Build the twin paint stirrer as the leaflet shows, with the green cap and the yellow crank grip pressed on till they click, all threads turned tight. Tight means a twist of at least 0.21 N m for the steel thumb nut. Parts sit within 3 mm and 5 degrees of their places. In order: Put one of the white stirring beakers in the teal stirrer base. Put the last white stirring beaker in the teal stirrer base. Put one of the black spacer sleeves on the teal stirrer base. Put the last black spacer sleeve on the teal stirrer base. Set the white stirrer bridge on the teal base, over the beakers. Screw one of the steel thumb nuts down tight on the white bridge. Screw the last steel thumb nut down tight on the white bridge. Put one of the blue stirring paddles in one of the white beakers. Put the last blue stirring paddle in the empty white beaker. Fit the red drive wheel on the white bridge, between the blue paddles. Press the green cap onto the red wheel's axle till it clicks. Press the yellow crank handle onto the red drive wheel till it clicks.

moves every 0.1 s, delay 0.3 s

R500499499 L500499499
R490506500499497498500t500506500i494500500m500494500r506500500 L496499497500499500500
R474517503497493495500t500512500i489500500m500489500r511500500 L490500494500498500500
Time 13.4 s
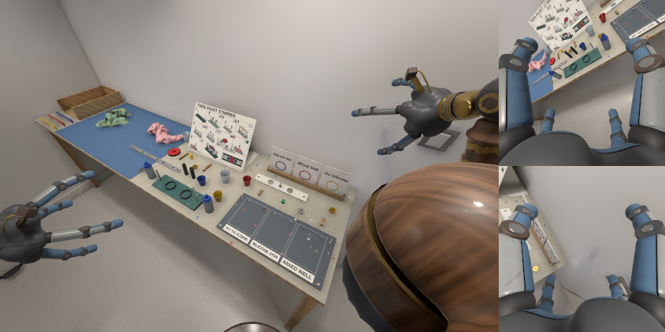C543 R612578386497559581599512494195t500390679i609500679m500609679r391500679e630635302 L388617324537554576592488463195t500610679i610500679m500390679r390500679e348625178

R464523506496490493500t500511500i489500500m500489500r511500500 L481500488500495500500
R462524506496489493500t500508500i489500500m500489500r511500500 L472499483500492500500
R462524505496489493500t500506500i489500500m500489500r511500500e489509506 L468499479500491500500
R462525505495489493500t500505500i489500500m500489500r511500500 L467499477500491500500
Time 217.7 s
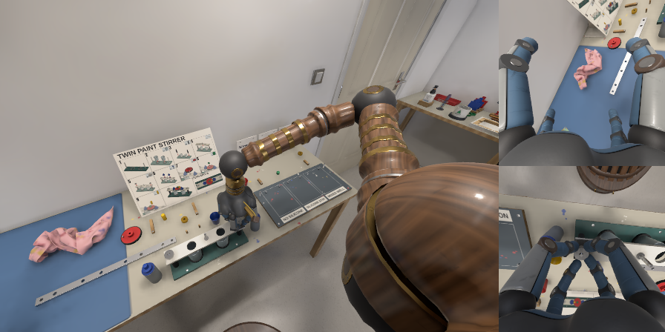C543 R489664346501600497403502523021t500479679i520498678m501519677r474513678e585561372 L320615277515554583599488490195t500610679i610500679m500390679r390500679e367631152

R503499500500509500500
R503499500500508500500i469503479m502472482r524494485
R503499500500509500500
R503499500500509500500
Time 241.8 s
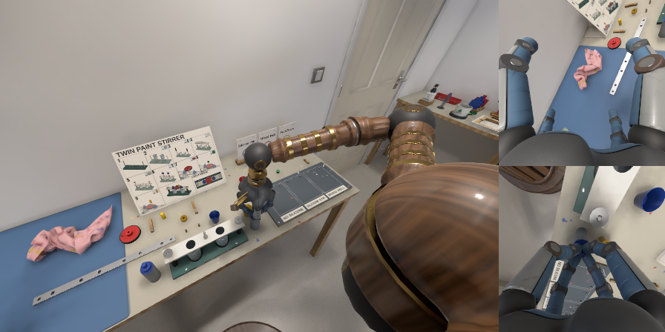C543 R506662355499600500492500600010t500486678i516500680m500516680r484500679e608569361 L320613278515554583599488490195t500610679i610500679m500390679r390500679e366630152

R497451497503494502500e502472495
R493458495507489504500e503477495
R490468492509486505500e500484497
R486476490508484504500e496487501
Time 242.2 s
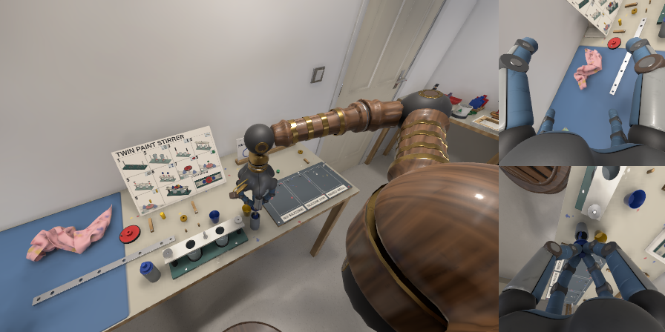C543 R506646355499600501492499600010t500486678i515500680m500516680r484500679e609557359 L320612277515554583599488490195t500610679i610500679m500390679r390500679e366630152

R482482489506483502500
R480486488504483500500
R478489488503482499500
R478492487502481498500
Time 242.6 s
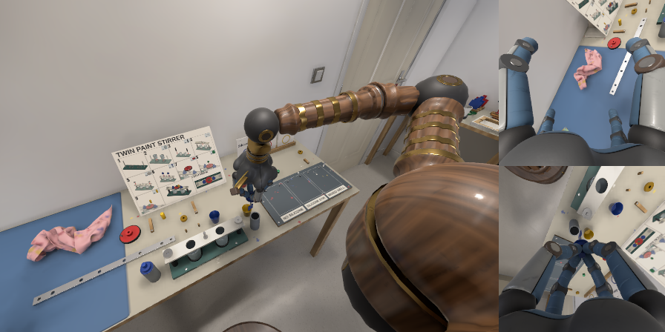C543 R501629353492599511472487595010t500486678i515500680m500516680r484500679e609549357 L319612278515554583599488490195t500610679i610500679m500390679r390500679e366630152

R478496486501482498500
R478498486501482498500e468495514
R479501487502482498500
R479504488502482498500
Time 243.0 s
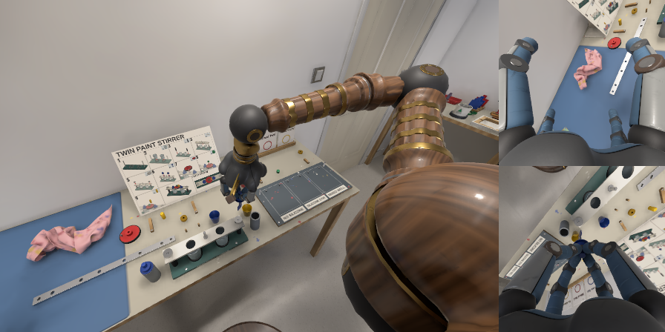C543 R491624347490599514447483583010t500486678i515500680m500516680r484500679e599546363 L320612278515554583599488490195t500610679i610500679m500390679r390500679e366630152

R481508488498482496500
R483510490495483495500
R485514492493485494500
R488518493493486494500
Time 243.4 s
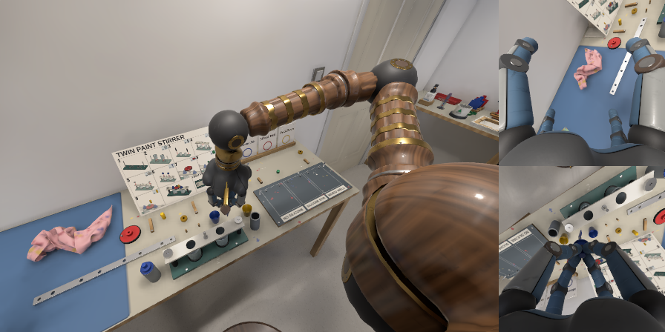C543 R481625342490599514426483565010t500486678i515500680m500516680r484500679e585545369 L320613278515554583599488490195t500610679i610500679m500390679r390500679e366630152

R493520495494490496500e481513506
R498519498497494498500e491513504
R501512499e496509502
hold
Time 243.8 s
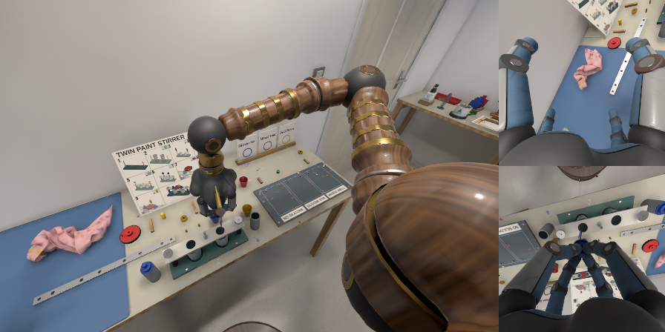C543 R474631338497600503411496546010t500486678i515500680m500516680r484500679e572550374 L320613278515554583599488490195t500610679i610500679m500390679r390500679e366630152

R502499500500500500500
hold
hold
hold
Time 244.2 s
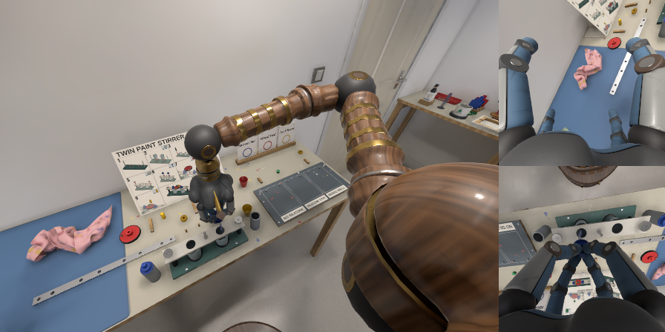C543 R473637337499600500409499541010t500486678i515500680m500516680r484500679e570553375 L320612277515554583599488490195t500610679i610500679m500390679r390500679e366630151

hold
R502504499499500501500
R502510499497500501500
R502515500
R502519500
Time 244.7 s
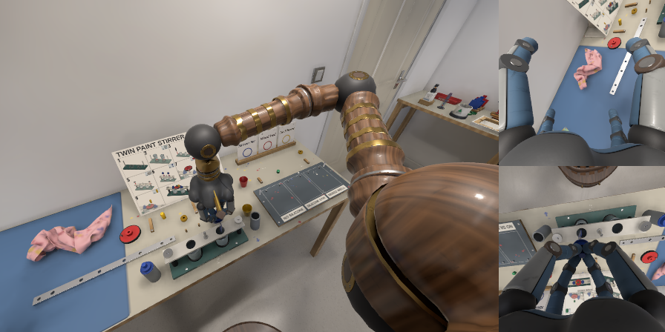C543 R473637337499600500409500541010t500486678i515500680m500516680r484500679e570553375 L320612278515554583599488490195t500610679i610500679m500390679r390500679e366630152

R502528499
R503541498e496521503
R501501501500500500500e498500500
R503497499t500503498i485493492m504472485
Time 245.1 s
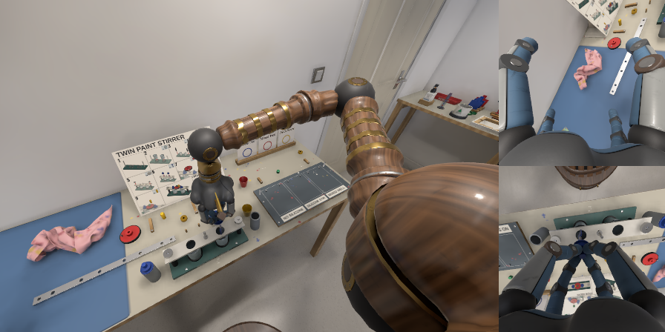C543 R473640338498600497409500541010t500488677i515502679m499517680r483502679e571558376 L320612278515553583599488490195t500610679i610500679m500390679r390500679e366630152

hold
R501500498500500501500
hold
hold
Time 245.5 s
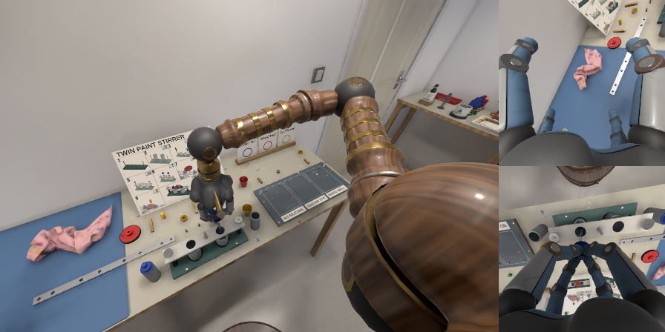C543 R472641339498600498409499541010t500488677i513501678m499517680r481501680e571558375 L320613278515554583599488490195t500610679i610500679m500390679r390500679e366630152

R502501498501500500500
R503502495504500501500
R504502492507500502500
R505502490507500502500
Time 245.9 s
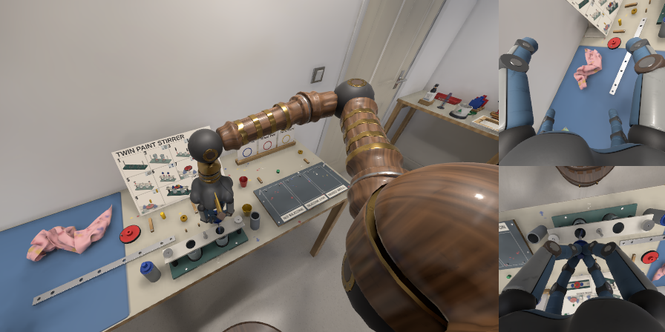C543 R472641339497600498409498541010t500487678i513500678m499516680r481500680e571558375 L320612277515553583599488490195t500610679i610500679m500390679r390500679e366630152

R503501493505500501500
R502500497
hold
hold
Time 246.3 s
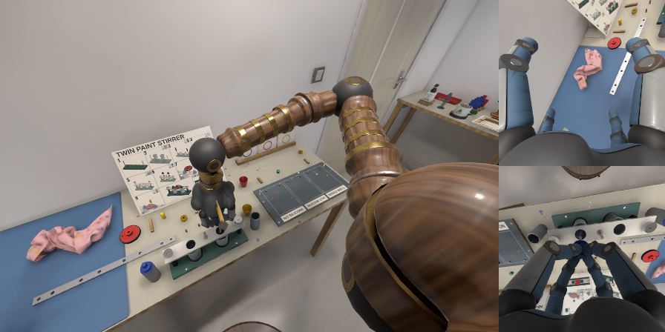C543 R473642337496600505409494541010t500486678i513500678m500516680r481500680e570557375 L320612277515554583599488490195t500610679i610500679m500390679r390500679e366630152

hold
hold
R501503501498500499500
R501507502496500498500
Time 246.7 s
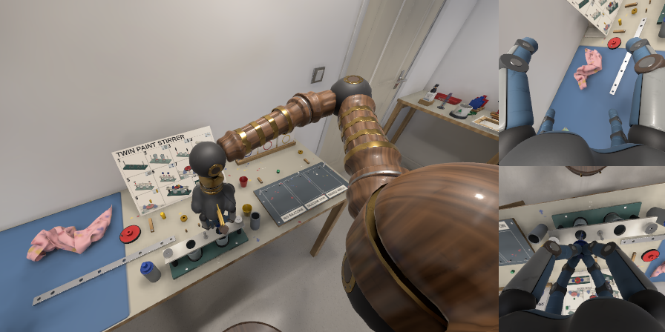C543 R473643336495600508409492541007t500487677i513500678m500513678r481500680e569556376 L320612278515554583599488490195t500610679i610500679m500390679r390500679e366630152

R501512501497500498500
R501514501
R501514500e498507502
R502515499e497507501
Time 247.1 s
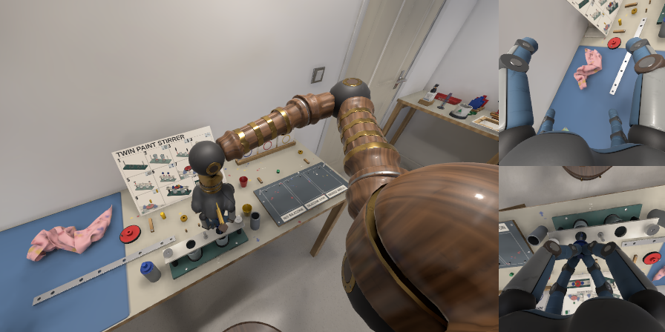C543 R473644336497600505409495541007t500487677i513500678m500513678r481500680e569558376 L320612278515554583599488490195t500610679i610500679m500390679r390500679e366630152

R502515499e498510501
R502514499e499510501
R501508500e500506501
Re498503500
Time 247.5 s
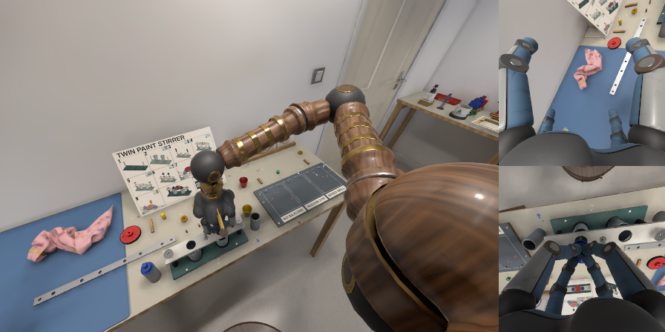C543 R473652336498600504409496541007t500487677i513500678m500513678r481500680e568562376 L320613277515554583599488490195t500610679i610500679m500390679r390500679e367630152

hold
hold
hold
hold
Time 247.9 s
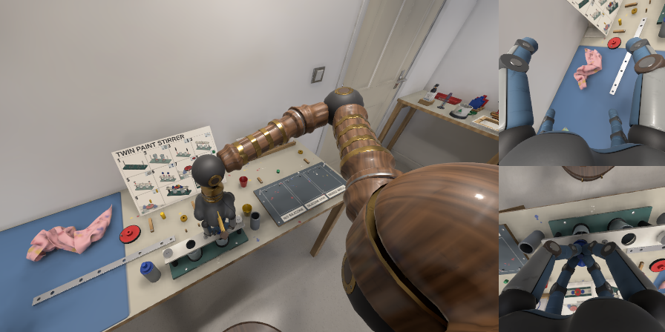C543 R473654336498600505409496541007t500487677i513500678m500513678r481500680e567564376 L320612277515554583599488490195t500610679i610500679m500390679r390500679e366629152

hold
R500500500
R499501500
R500503499m500483490r523500488
R501504499
R501505499
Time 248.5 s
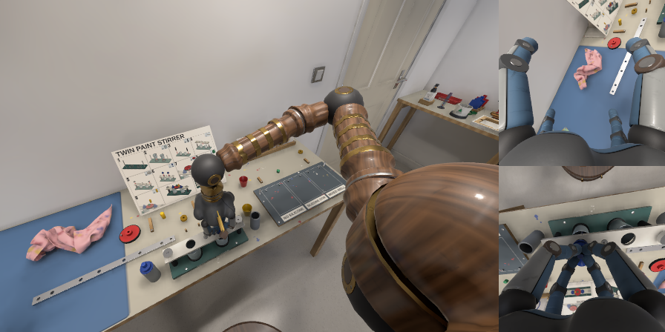C543 R473654336498600505409496541007t500487677i513500678m500513678r481500680e567564377 L320612278515554583599488490195t500610679i610500679m500390679r390500679e366630152

R501505499t500511494i488501493m498483490
R501499499
hold
hold
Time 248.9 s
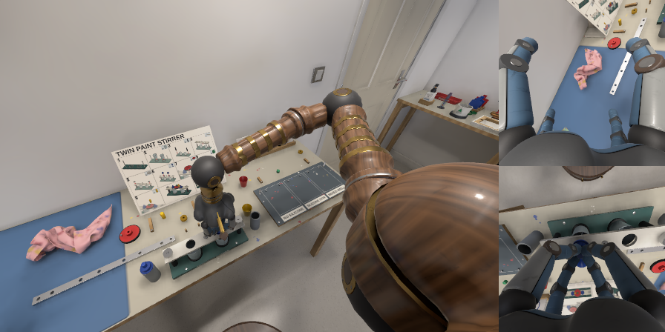C543 R473656336498600505409496541007t500486677i510500676m501513678r482500680e566565377 L320612278515554583599488490195t500610679i610500679m500390679r390500679e366630152

hold
hold
hold
R500499500501500501500i489500494m497483490r523500487
R501498499503500502500
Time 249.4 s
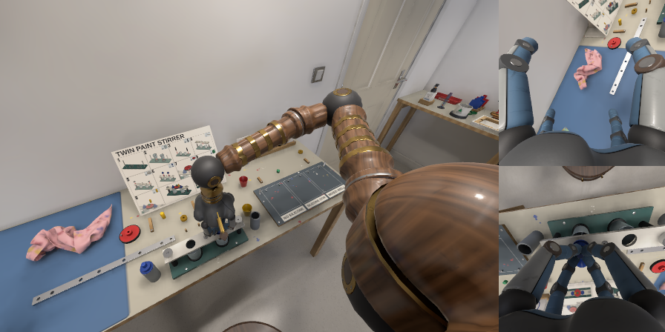C543 R473656336498600505409496541007t500487678i510500677m501513678r481500681e567565377 L320612277515554583599488490195t500610679i610500679m500390679r390500679e366630152

R501498499505500504500
R502501499504500503500
R502504499
R501506500
R501499500
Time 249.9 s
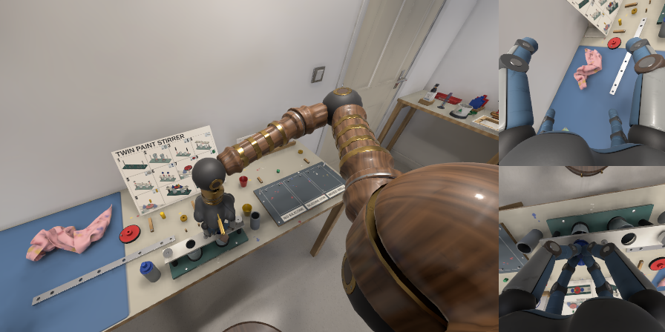C543 R473655336495599509409492541007t500487678i510500677m500513678r482500681e567564377 L320612277515554583599488490195t500610679i610500679m500390679r390500679e366630152

hold
hold
Ri490501494m497483490r523501486
hold
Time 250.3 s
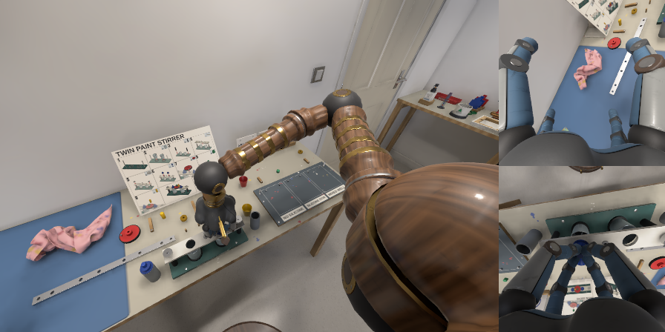C543 R473656336495599510409491541007t500487678i510500677m500513678r482499681e567565377 L320612278515554583599488490195t500610679i610500679m500390679r390500679e366630152

R501500500
hold
R501498501498500499500
R500497501497500499500
Ri491500495m496483490
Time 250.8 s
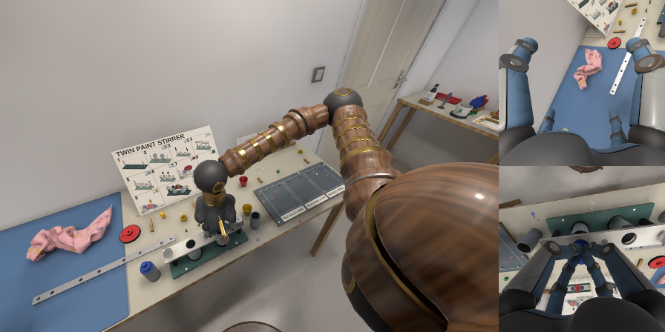C543 R473656336495599510409491541007t500487678i510500677m500513678r482500680e567565377 L320612278515554583599488490195t500610679i610500679m500390679r390500679e366630152

R501500500
R502501500500500500500
hold
hold
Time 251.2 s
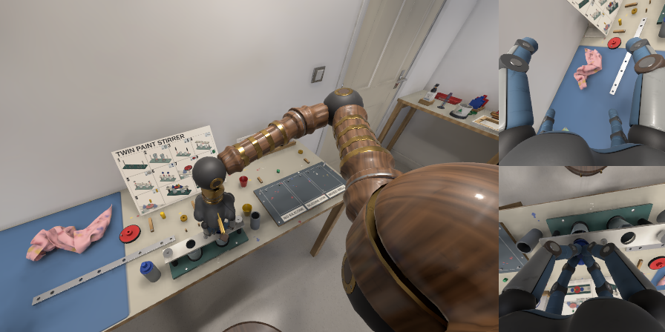C543 R472655337496600507409493541007t500487678i510500677m500513678r482500680e567565377 L320612278515554583599488490195t500610679i610500679m500390679r390500679e366630152

hold
R501500500
R501501500
R501502500
R501502500i492500495m495483489r524501485
hold
R500502499
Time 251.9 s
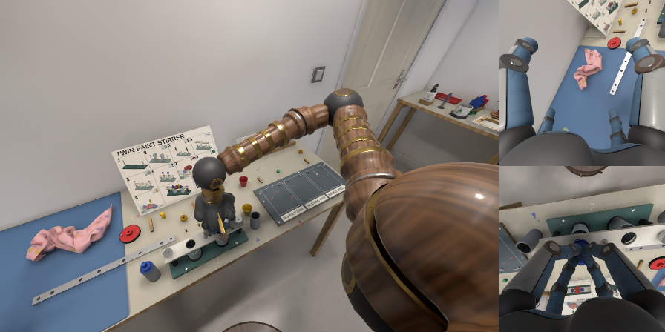C543 R473655337496600507409493541007t500487678i510500677m500513678r482500680e567565377 L320612278515554583599488490195t500610679i610500679m500390679r390500679e366630152

hold
hold
R501500500t500512493i493501496m495483490
R501501500
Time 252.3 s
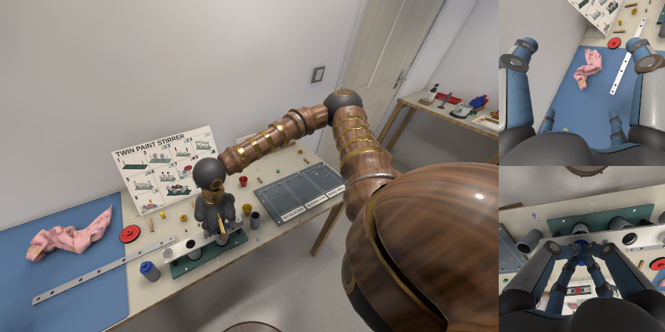C543 R473656337496600507409493541007t500486678i510500677m500513678r482500680e567565377 L320612278515554583599488490195t500610679i610500679m500390679r390500679e366630152

hold
R500501500
R500502499
hold
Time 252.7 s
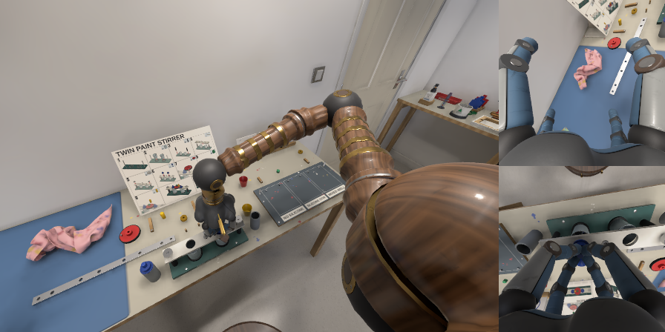C543 R473657337496600507409493541007t500487678i510500677m500513678r482500680e567566377 L320612278515554583599488490195t500610679i610500679m500390679r390500679e366630152

hold
R501502500
hold
hold
Ri494500497
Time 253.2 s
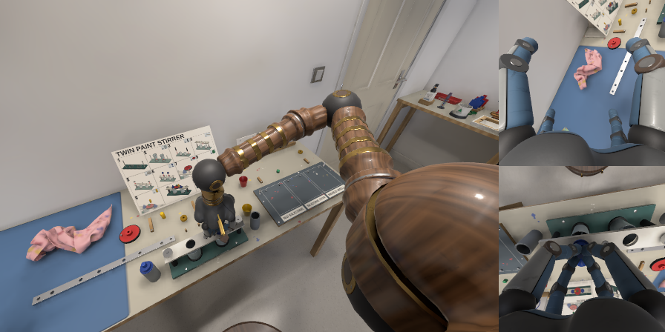C543 R473657337496600508409493541007t500487678i511500677m500513678r482500680e567566377 L320612278515554583599488490195t500610679i610500679m500390679r390500679e366630152

R502502499
hold
R501501500
hold
R501500500
R502499500
R502499499
R502500499
R501502499
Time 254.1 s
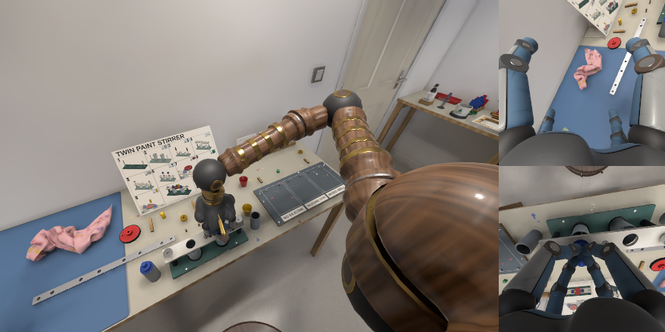C543 R473657337496600508409493541007t500487678i511500677m500513678r483500680e567566377 L320612278515554583599488490195t500610679i610500679m500390679r390500679e366630152

R501503499
hold
hold
R502502500
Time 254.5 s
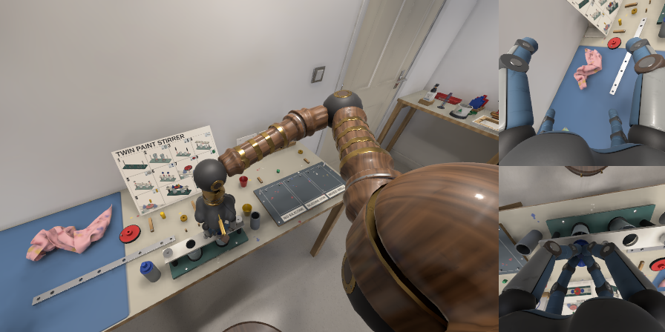C543 R473657337496600508409493541007t500487678i511500677m500513678r483500680e567566377 L320612278515554583599488490195t500610679i610500679m500390679r390500679e366630152

hold
hold
R502503499t500512493m494482489
R502502499
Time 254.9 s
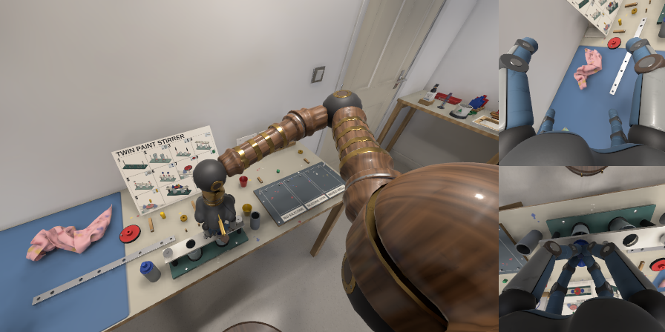C543 R473657337496600508409493541007t500487678i511500677m500513678r483500679e567566377 L320612278515554583599488490195t500610679i610500679m500390679r390500679e366630152

R500501499
hold
hold
hold
R502502500
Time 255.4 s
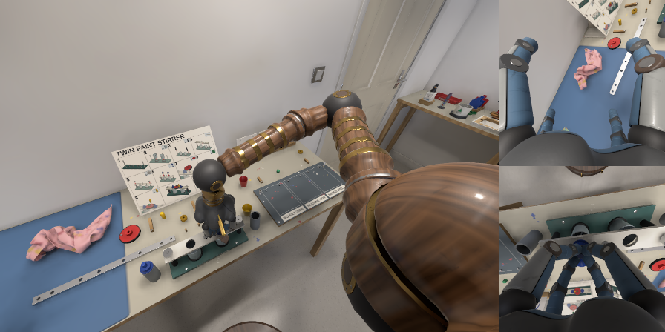C543 R473657337496600508409493541007t500487678i511500677m500513678r483500679e567566377 L320612278515554583599488490195t500610679i610500679m500390679r390500679e366630152

R502503500
R500502499
R500501500
R502501501
Rm493482489r522501487
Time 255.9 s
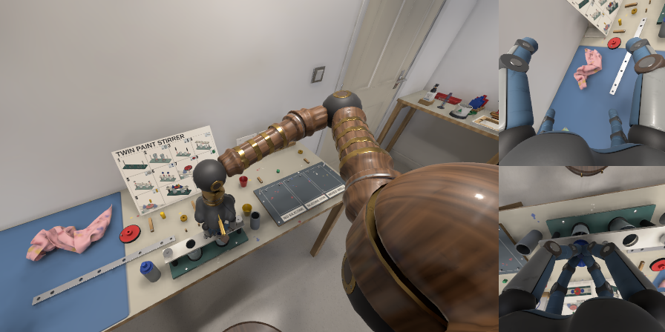C543 R473657337496600508409493541007t500487678i511500677m500513678r483500679e567566377 L320612278515553583599488490195t500610679i610500679m500390679r390500679e366630152

R501502501
R501503500
hold
R501502501
R501501502
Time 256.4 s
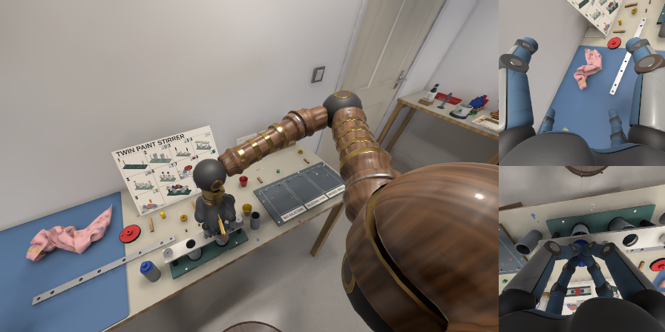C543 R473657337496600507409493541007t500487678i511500677m500513678r483500679e567567377 L320612278515553583599488490195t500610679i610500679m500390679r390500679e366630152

R502501501
R502502500
hold
R502503500
Rt500513492m493482488
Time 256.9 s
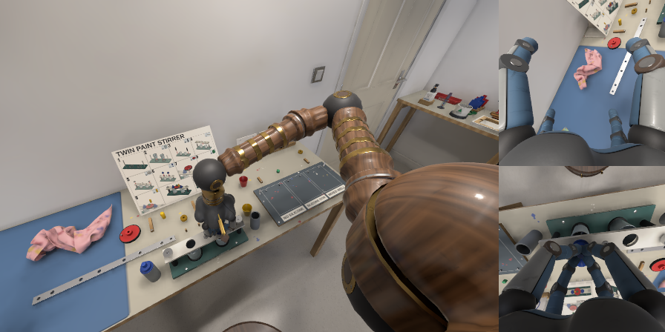C543 R473657337496600507409494541007t500487678i511500677m500513678r483500679e567567377 L320612278515553583599488490195t500610679i610500679m500390679r390500679e366630152

R502501502
hold
R503501502
R502499501
R501500500
